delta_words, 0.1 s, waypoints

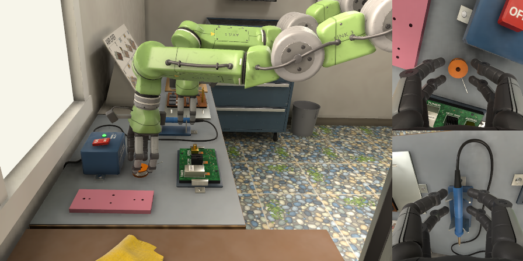R -17 396 952, -1 99 15, 3 15 -99, 33, tips 18 -24 146, 18 25 147, -18 25 147, -18 -25 146. L -125 418 700, -13 99 -5, -35 0 94, 44, tips 18 30 146, 18 -30 147, -18 -30 147, -18 30 147. Base. Camera 453, 2 42 91, 100 -4 0

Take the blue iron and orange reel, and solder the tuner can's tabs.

R right 1 down 7 near 1 tipaway 0 open 1t500500500i500501500m500501500r500500500 L left 1 down 14 away 1 ccw 2 open 1t500501500i500499500m500500500r500499499 B500500500
